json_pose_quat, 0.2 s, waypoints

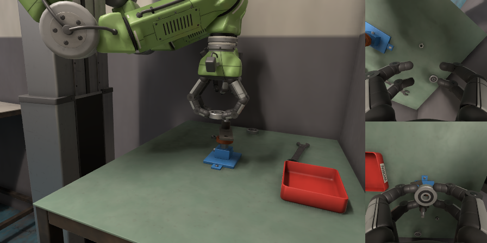R 319 -78 128, 0 0 -100, -99 11 0, 26, tips 18 -22 130, 18 20 130, -18 21 131, -18 -22 131. L 313 197 150, 0 0 -100, -37 93 0, 47, tips 18 32 131, 18 -31 131, -18 -31 131, -18 31 131. Base. Camera 373 -645 260, -22 94 -25, 97 24 3
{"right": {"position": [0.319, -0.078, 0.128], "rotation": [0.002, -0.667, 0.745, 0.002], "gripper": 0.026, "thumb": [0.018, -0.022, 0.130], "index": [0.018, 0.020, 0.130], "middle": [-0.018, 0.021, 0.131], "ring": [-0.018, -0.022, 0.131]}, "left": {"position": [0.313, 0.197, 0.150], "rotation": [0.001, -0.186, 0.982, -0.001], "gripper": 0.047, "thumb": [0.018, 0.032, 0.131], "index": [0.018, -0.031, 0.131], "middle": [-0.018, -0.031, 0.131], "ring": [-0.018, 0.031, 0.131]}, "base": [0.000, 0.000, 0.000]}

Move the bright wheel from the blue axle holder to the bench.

{"right": {"position": [0.308, -0.119, 0.104], "rotation": [0.000, -0.667, 0.745, 0.000], "gripper": 0.011, "thumb": [0.018, -0.015, 0.126], "index": [0.018, 0.007, 0.124], "middle": [-0.018, 0.007, 0.124], "ring": [-0.018, -0.006, 0.123]}, "left": {"position": [0.313, 0.198, 0.149], "rotation": [0.001, -0.188, 0.982, 0.000], "gripper": 0.048}}
